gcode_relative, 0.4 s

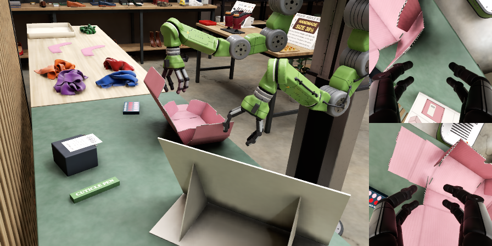R 561 -286 142, -2 14 -99, -36 92 14, 52, tips 19 -34 147, 18 34 146, -18 34 147, -18 -34 146. L 519 130 111, 36 -19 -91, -63 67 -39, 72, tips 18 45 146, 18 -44 147, -18 -44 147, -18 44 147. Base. Camera 1178 936 637, -43 -79 -43, -88 47 4

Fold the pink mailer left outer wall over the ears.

T1 G91 G1 X4.6 Y-8.5 Z-10.0 A0.8 B1.7 C-8.7 S52.2
T2 G91 G1 X-6.3 Y-12.8 Z-6.1 A-6.1 B2.0 C14.8 S72.4
